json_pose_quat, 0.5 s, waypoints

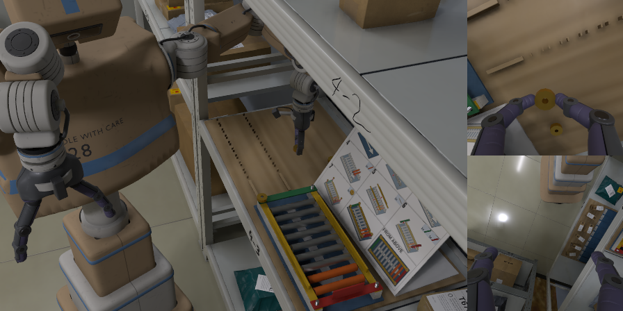R 368 -179 453, 0 0 -100, 0 100 0, 126, tips 0 -74 146, 0 74 147. L 128 596 89, -1 0 -100, -78 63 1, 23, tips 0 20 145, 0 -20 146. Base. Camera 946 -302 1046, -60 48 -64, 62 79 0
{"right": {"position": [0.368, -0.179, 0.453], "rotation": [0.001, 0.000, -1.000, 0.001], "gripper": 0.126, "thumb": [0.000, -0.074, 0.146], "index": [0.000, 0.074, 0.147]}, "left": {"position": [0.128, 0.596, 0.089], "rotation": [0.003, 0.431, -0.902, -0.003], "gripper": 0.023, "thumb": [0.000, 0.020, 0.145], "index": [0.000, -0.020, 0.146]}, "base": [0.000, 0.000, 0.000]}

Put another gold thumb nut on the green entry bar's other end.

{"left": {"position": [0.209, 0.562, 0.094], "rotation": [0.003, 0.720, -0.694, 0.003], "gripper": 0.009, "thumb": [0.000, 0.010, 0.142], "index": [0.000, -0.003, 0.140]}}
